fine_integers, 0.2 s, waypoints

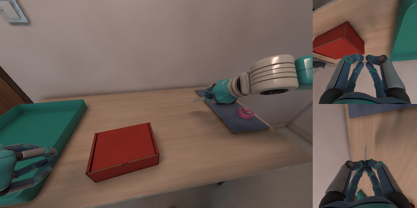R 404 -381 955, 69 -14 -71, -34 80 -49, 1, tips 0 -7 123, 7 0 123, 0 8 123, -7 0 123. L 366 163 939, 51 -33 -79, -9 90 -43, 12, tips 0 12 123, 12 0 123, 0 -13 123, -13 0 123. Base. Head -23 38. Camera 155 -34 1199, 73 -31 -61, -39 -92 0
40405,-38115,95486,-6721,23099,-4598,111,0,-694,12272,712,0,12294,0,757,12287,-702,0,12305,36625,16293,93894,-2728,25627,-5515,1162,0,1222,12309,1245,0,12294,0,-1281,12275,-1285,0,12301,0,0,0,-4056,6603

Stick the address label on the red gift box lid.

39923,-32986,95445,-6869,23281,-4449,0,0,-45,11910,-146,0,11781,-100,-55,11877,382,0,11678,36628,16294,93895,-2727,25630,-5518,1207,0,1226,12300,1220,0,12267,0,-1294,12250,-1312,0,12273,1,-1,-5,-4056,6600
